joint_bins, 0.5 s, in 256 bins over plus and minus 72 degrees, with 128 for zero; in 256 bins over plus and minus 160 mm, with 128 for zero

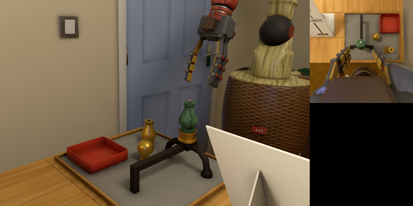R joints 17 -12 40 107 0 22 0, 534 -155 273, 37 -12 -92, -30 -95 0, 72. Torso joints 266. Camera 1298 69 428, -86 -42 -29, -44 90 3

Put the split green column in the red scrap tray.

128 140 134 122 128 116 129 147 128
